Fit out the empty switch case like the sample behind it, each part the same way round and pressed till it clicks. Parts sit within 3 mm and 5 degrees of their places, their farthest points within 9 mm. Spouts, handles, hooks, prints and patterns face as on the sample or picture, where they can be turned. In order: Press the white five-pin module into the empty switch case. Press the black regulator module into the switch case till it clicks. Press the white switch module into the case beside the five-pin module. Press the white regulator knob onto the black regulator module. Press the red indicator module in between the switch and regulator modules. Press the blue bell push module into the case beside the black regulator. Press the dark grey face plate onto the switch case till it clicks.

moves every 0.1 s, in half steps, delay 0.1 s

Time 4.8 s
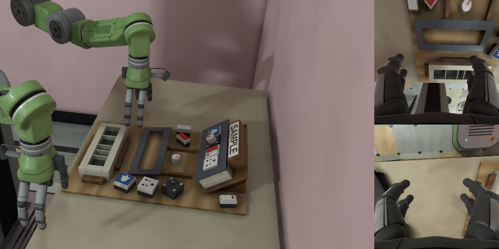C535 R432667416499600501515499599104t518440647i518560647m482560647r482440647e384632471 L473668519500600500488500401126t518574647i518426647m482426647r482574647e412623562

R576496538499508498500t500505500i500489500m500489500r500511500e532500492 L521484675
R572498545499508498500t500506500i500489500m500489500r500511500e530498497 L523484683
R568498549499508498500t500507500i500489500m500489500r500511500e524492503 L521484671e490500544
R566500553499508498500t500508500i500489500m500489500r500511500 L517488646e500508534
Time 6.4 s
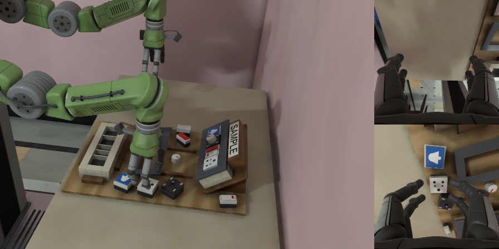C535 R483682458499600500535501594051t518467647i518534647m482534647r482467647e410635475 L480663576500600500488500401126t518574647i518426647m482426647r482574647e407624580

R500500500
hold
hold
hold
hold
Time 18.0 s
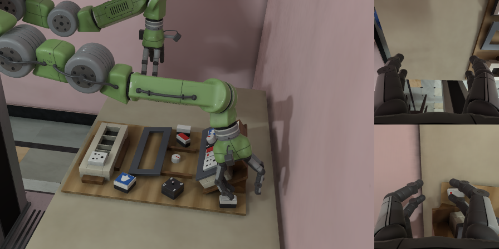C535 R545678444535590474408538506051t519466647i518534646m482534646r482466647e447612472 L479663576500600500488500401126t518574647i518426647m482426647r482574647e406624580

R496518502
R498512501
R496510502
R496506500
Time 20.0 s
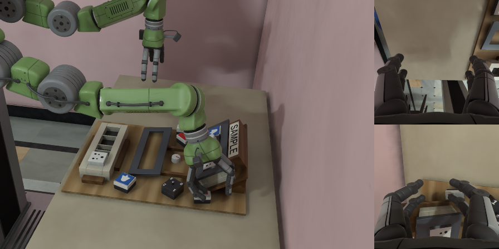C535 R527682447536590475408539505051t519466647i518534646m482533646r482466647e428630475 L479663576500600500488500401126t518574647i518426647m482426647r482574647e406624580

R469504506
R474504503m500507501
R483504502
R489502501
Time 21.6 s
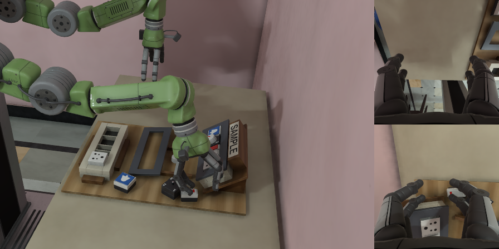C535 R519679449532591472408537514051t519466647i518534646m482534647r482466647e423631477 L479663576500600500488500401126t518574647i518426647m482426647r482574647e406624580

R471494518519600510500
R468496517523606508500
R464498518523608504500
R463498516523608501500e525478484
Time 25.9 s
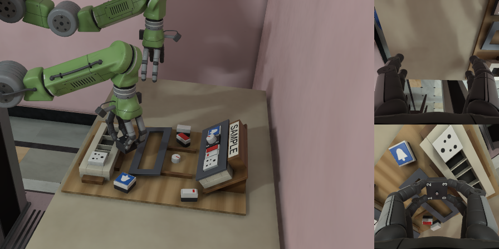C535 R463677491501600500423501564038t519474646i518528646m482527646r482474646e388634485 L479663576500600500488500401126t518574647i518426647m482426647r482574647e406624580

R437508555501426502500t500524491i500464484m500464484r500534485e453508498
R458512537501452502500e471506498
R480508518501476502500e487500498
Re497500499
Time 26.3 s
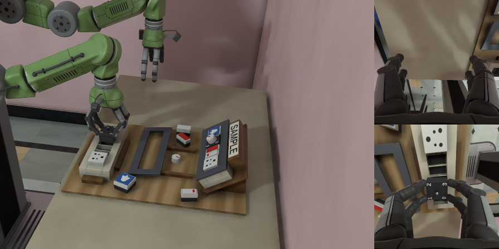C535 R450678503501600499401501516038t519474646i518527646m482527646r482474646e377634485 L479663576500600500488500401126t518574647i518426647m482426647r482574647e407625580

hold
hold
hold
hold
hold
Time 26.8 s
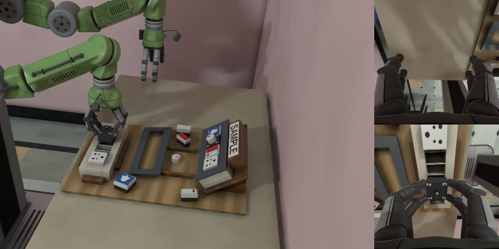C535 R449679503500600500401500513038t519474646i518527646m482527646r482474646e377634484 L479663576500600500488500401126t518574647i518426647m482426647r482574647e407625580

hold
R498500501
hold
R498500501500498500500
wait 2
R499502498
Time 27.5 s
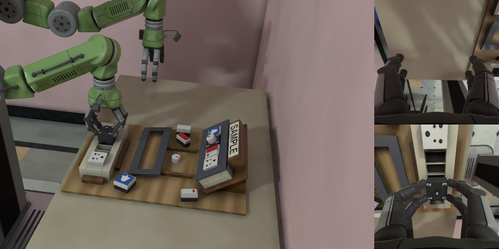C535 R449679504500600500401500512038t519474646i518527646m482527646r482474646e377634485 L479663576500600500488500401126t518574647i518426647m482426647r482574647e407625580

R501508497500498500500
R501514497
R500516500
R498512501
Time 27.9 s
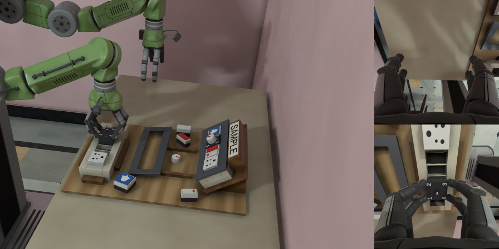C535 R450681503500600500401500511038t519474646i518527646m482527646r482474646e377635485 L479663576500600500488500401126t518574647i518426647m482426647r482574647e407625580

hold
hold
hold
R497506499t500535483i500451471m500451471r500548473
R497512499t500541477i500444461m500445461r500554463
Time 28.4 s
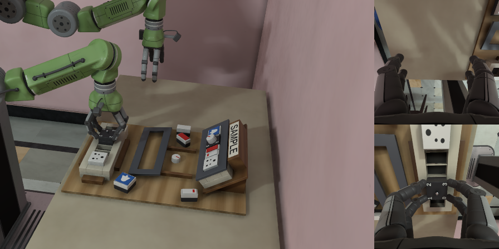C535 R450682503500600500401500511038t519474646i518528646m482527646r482474646e377636485 L479663576500600500488500401126t518574647i518426647m482426647r482574647e407625580

R498514501m500444461
R498514501m500445462
R497514499r500554463
R496516500
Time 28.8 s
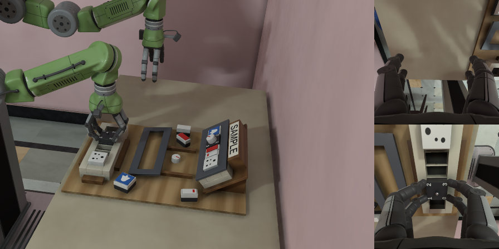C535 R450684503500600500401500511037t519475645i518527646m482527646r482474645e377637484 L479663576500600500488500401126t518574647i518426647m482426647r482574647e407625580

R496520500t499541476i500443460m500444460r500555462
R496524500
R495526498t500542475r500555460
R495522498
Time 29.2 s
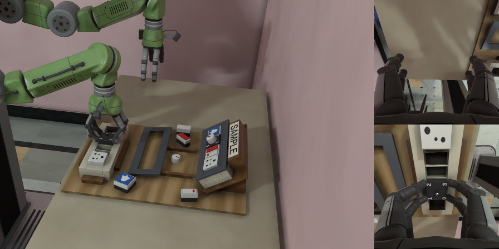C535 R450685503500600500401500511037t518475645i518527645m482527646r482474645e377638484 L479663576500600500488500401126t518574647i518426647m482426647r482574647e407625580

R495524498m500443460r500556460
Ri500443460
Ri500442459m500443459r500556459
Rt499543475
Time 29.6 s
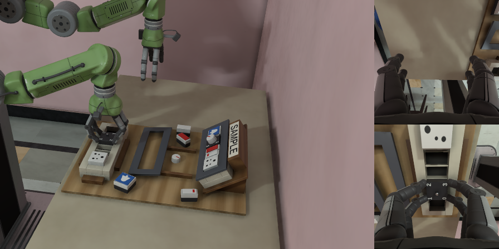C535 R450685503501600500401501511037t519475645i518527645m482527645r482474645e377638484 L479663576500600500488500401126t518574647i518426647m482426647r482574647e407625580

R495522498t499534483i500452473m500452473r500547473
R495518498t500513496i500481495m500481495r500519495
R496512500t501500500i500500501m500500501r500500501
R497508499t501499500i500501500m500501500r500499500
R497500499t500499500i500501500m500501500r500499500
R497486499t500498500i500501500m500501500r500499500
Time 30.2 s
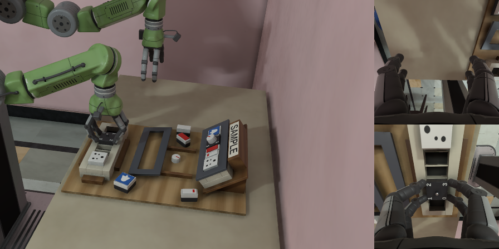C535 R450685503500600500401500511041t519472645i518529646m482529646r482472646e377638484 L479663576500600500488500401126t518574647i518426647m482426647r482574647e407625580

R499468498499502498500t500497500i500502500m500502500r500497500
R509452491499514498500t500497500i500503500m500502500
R521448479500532500500t500499500i500502500
R543464462500560500500t500499500r500498500
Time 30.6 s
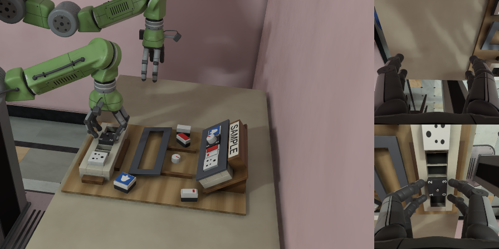C535 R451680503500600500401500515046t519469645i518532646m482531646r482470646e378635485 L479663576500600500488500401126t518574647i518426647m482426647r482574647e407625580

R561486446498586501500t500499501
R573498433498604501500t499498501m500501501
R578498430498610501500r500499501e576498493
R578498430498610501500i500501501e580490488 L497498499
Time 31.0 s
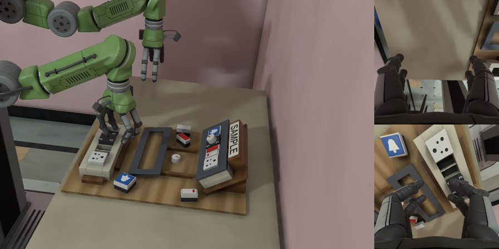C535 R462675493499600499424500565049t519468646i518532646m482532646r482468646e389635485 L479663576500600500488500401126t518574647i518426647m482426647r482574647e407625580

R576498431498610501500e579488482
R575500429498612501500
R577498428498612501500
R579498427499610498500
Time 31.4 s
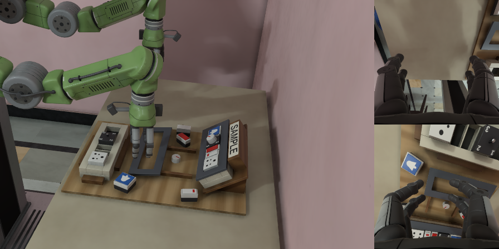C535 R479675478497600500493499600050t518467646i518533647m482533647r482467647e406632482 L479663576500600500488500401126t518574647i518426647m482426647r482574647e406625580

R578500430499610498500
R576500431500610500500
R576498431500610500500
R574500432499606498500
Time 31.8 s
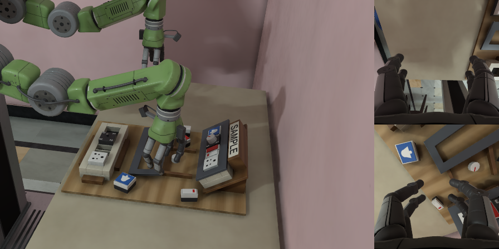C535 R495676464496600503567500574050t518467646i518533647m482533647r482467647e424632475 L479663576500600500488500401126t518574647i518426647m482426647r482574647e406625580

R568504437499598498500e558472464
R550518454501576497500
R532532471500550496500
R514534488498524496500
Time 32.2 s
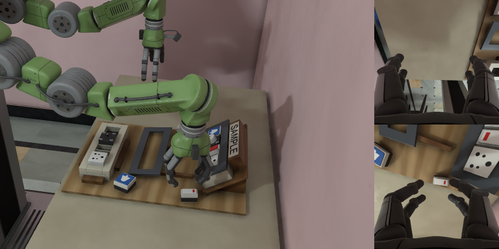C535 R510677451498600505599501515050t518467646i518533647m482533647r482467647e437627467 L479663576500600500488500401126t518574647i518426647m482426647r482574647e406625580

R504526498
R499516503
hold
hold
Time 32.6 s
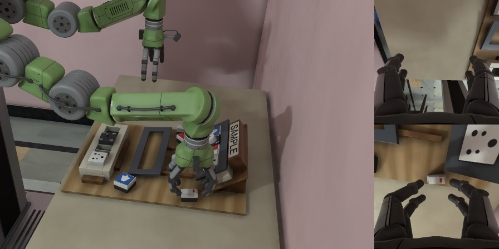C535 R512683449499600505600501504050t518467646i518533647m482533647r482467647e438628466 L479663576500600500488500401126t518574647i518426647m482426647r482574647e406625580

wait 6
R496498502
hold
hold
hold
R496510500502502499500
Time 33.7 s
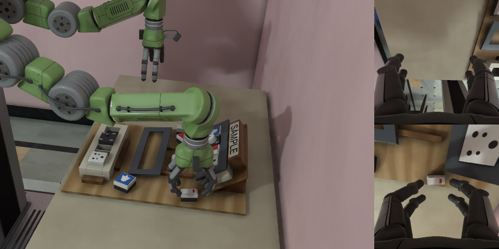C535 R512683449500600505600500505050t518467646i518533647m482533647r482467647e438628466 L479663576500600500488500401126t518574647i518426647m482426647r482574647e406625580

R494520501
R494528501
R496526502
R498522501
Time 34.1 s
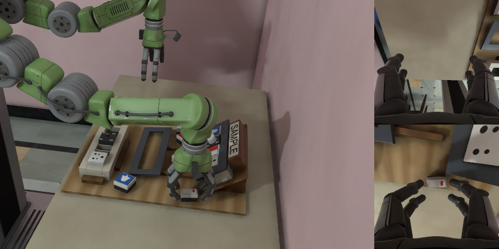C535 R511687449500600505600500504050t518467646i518533647m482533647r482467647e437630466 L479663576500600500488500401126t518574647i518426647m482426647r482574647e406625580

R498512501t500502500i500497500m500497500r500503500
R498506501t500505500i500495500m500494500r500505500
R497500499500500500500i500495500r500505500
Rt500505500i500494500m500494500r500505500
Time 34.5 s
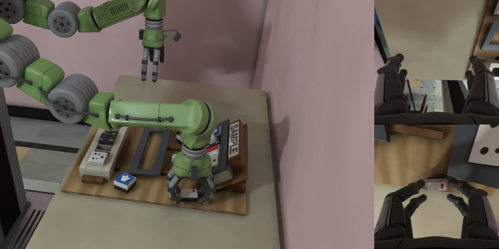C535 R511690449500600505600500504044t518470646i518530647m482529647r482470647e437631466 L479663576500600500488500401126t518574647i518426647m482426647r482574647e406625580

Rt500502500i500499500m500494500r500505500
Rt500499500m500494500r500505500
Rt500499500m500494500r500506500
Rm500494500r500505500
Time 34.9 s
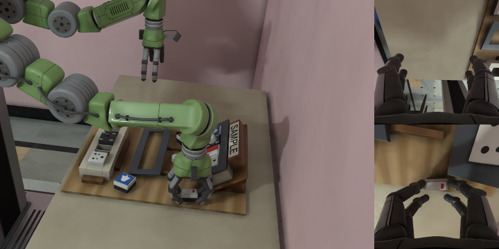C535 R511690449500600505600500504043t518471647i518530647m482523647r482476647e437630466 L479663576500600500488500401126t518574647i518426647m482426647r482574647e406625580

Rm500494500r500506500
Rm500494500r500506500
Rm500494500r500506500
Rm500494500r500506500
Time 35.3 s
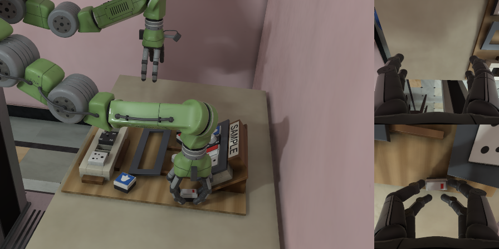C535 R511690449500600505600500504043t518470647i518530647m482516647r482483647e437630466 L479663576500600500488500401126t518574647i518426647m482426647r482574647e406625580

Rm500494500r500506500
Rm500494500r500506500
Rm500494500r500506500
Rm500494500r500506500
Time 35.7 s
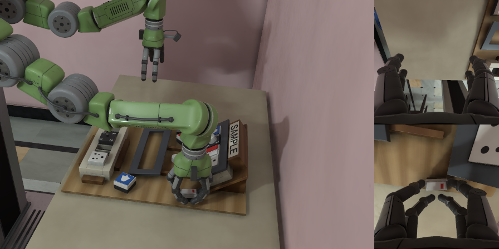C535 R511690449500600505600500504043t518470647i518530647m482509647r482490647e437630466 L479663576500600500488500401126t518574647i518426647m482426647r482574647e406625580

Rt500502500i500497499m500497499r500502499
Rt500510498i500485496m500487493r500512494
Rt500519494i500473491m500476485r500523486
Rt500524491i500466486m500470480r500530481
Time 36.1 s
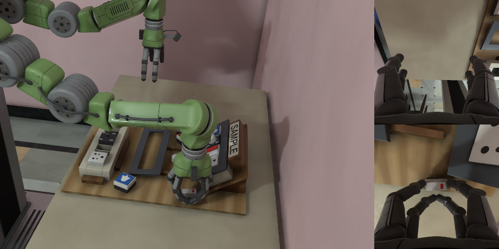C535 R511690449500600505600500504040t518472647i518527646m482505646r482493646e437630466 L479663576500600500488500401126t518574647i518426647m482426647r482574647e406625580

hold
Rt500524491
Ri500466486
Rr500529482
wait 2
R498496501
R498482501
R496464502500498500500
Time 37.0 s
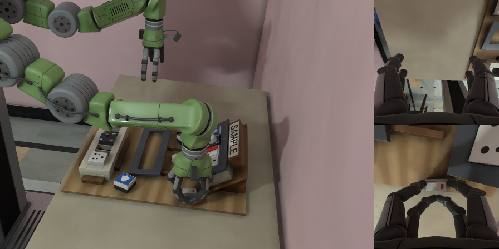C535 R511690449500600505600500504038t518473646i518527646m482504646r482494645e437630466 L479663576500600500488500401126t518574647i518426647m482426647r482574647e406625580

R487442509502486499500
R473430517500468500500
R452440533500438500500
R434464546499412503500
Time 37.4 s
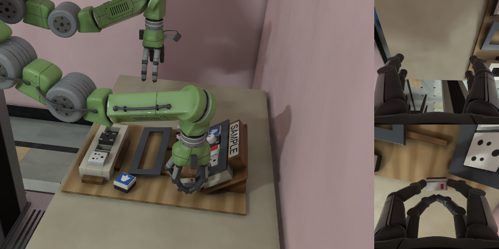C535 R509680451500600506599499514038t518473646i518527646m482504646r482494645e435630467 L479663576500600500488500401126t518574647i518426647m482426647r482574647e406625580

R422486554499396503500
R417494557499390503500
R415500558501388502500
R415500558501386502500
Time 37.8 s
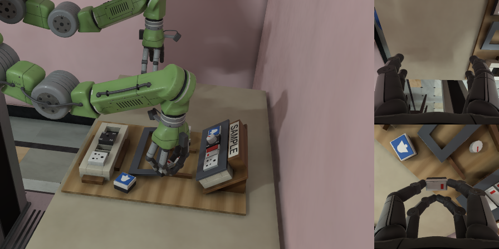C535 R495675460497600503568500574038t518473646i518527646m482504646r482494645e423632473 L479663576500600500488500401126t518574647i518426647m482426647r482574647e406625580

R417500557499386503500
R415500558499386503500
R415502558501388502500
R415502558501386502500e412484523 Le502502499
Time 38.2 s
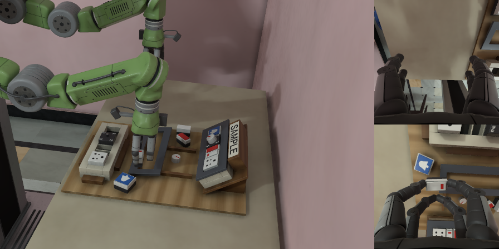C535 R478675472496600499494501600038t518473646i518527646m482504646r482494645e406632480 L479663576500600500488500401126t518574647i518426647m482426647r482574647e407625580

R417500557501386502500e414494518
R417500557501388502500e416508514
R418506554501392502500e420518508
R425506550501400502500e426510502
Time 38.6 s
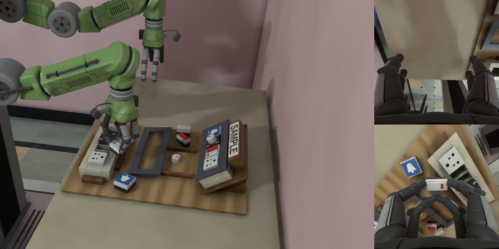C535 R461675483498600496424501565038t518473646i518527646m482504646r482494645e388632484 L479663576500600500488500401126t518574647i518426647m482426647r482574647e407625580

R442510539501422502500e443504500
R462510526501450502500e464506497
R479508512501476502500e483506498
R492504502500492500500e496504500
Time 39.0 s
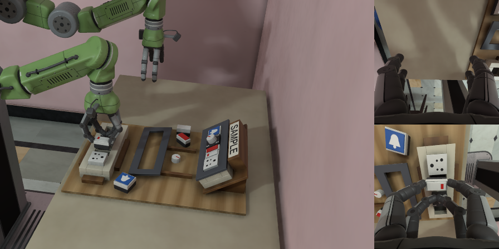C535 R449677491500600496401501514038t518473646i518527646m482504646r482494645e375634484 L479663576500600500488500401126t518574647i518426647m482426647r482574647e407625580

Re500500500
hold
hold
hold
R498498501
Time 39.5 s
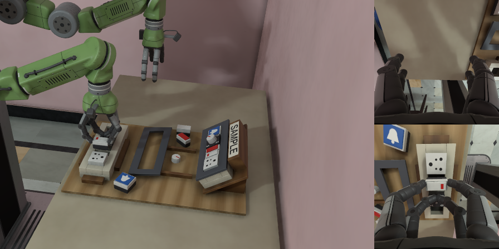C535 R448677492500600496401501511038t518473646i518527646m482504646r482494645e374635484 L479663576500600500488500401126t518574647i518426647m482426647r482574647e407625580

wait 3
R499506498500502500500
R499514498
R499518498500502500500
R499518498
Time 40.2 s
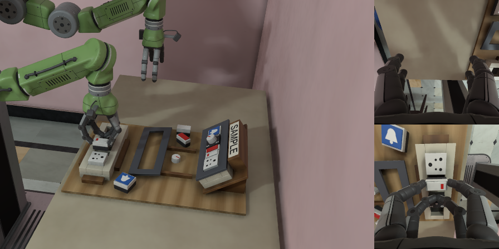C535 R448679491500600496401500512038t518473646i518527646m482504646r482494645e374635484 L479663576500600500488500401126t518574647i518426647m482426647r482574647e407625580

R497520499
R498518501
R500510500
hold
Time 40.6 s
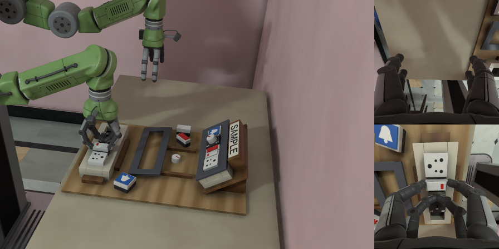C535 R448683491500600496401500512038t518473646i518527646m482504646r482494645e374638484 L479663576500600500488500401126t518574647i518426647m482426647r482574647e407625580

hold
R498506501t500512497i500482495m500484492r500516492
R498512501t500499500i500499500m500499500r500501500
Ri500501500m500501500r500499500
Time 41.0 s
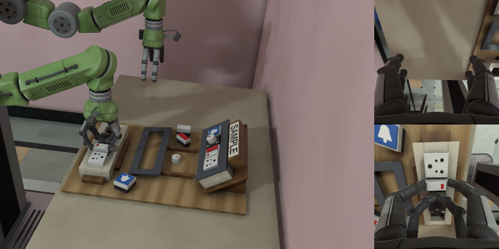C535 R448683491500600496401500512038t518473646i518527646m482504646r482494646e374638484 L479663576500600500488500401126t518574647i518426647m482426647r482574647e407625580

Rt500499500i500501500m500501500r500499500
Rt500498500i500501500m500501499r500499499
R497500499t500498500i500502500m500502499r500498499
Rt500491500i500508500m500513500r500487500
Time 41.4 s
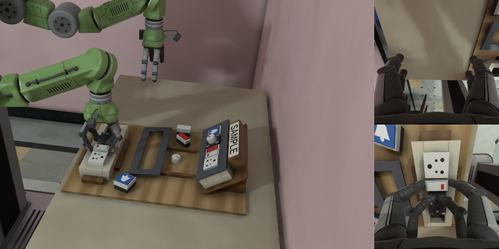C535 R448685491500600496401500512043t518471646i518530646m482506646r482492646e374639484 L479663576500600500488500401126t518574647i518426647m482426647r482574647e407625580

Rt500491500i500510500m500521501r500479501
Rt500494500i500506500m500523501r500479501
R498496501t501500500i500501500
R500484500t500503500i500497500m500509500r500493500
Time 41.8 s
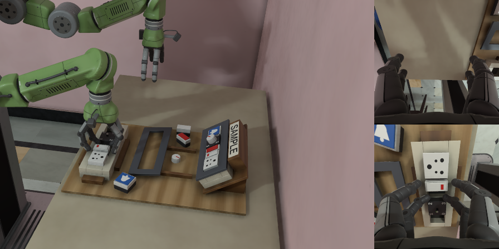C535 R448685491500600496401500512060t518462646i518538647m482524647r482474647e374639484 L479663576500600500488500401126t518574647i518426647m482426647r482574647e407625580

R503470496496500500500t500504500i500496500
R508458486489500501500t500503500i500496500
R515456478482500501500
R523472471475500500500t500501500
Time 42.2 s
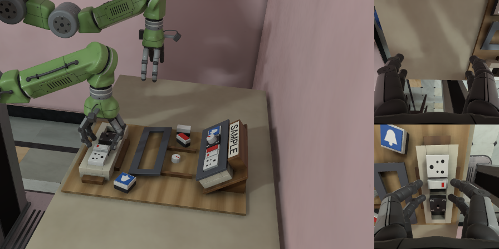C535 R449679490500600492401500512053t518466646i518535647m482533647r482467647e375636484 L479663576500600500488500401126t518574647i518426647m482426647r482574647e407625580

R527494469471500502500
R522506474478500501500
R514508483486500499500
R505510493493500499500
